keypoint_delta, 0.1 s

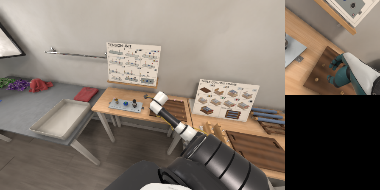R 130 613 535, 0 100 0, 23 0 97, 22, tips 15 28 124, 24 65 125, 6 66 125, -9 40 65, -22 39 59. Base. Head -37 41. Camera 1483, 1 67 74, 100 -1 0

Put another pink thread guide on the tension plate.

R508499508501501503497501495t500500500i500500500r500500500l500500500 B500500500
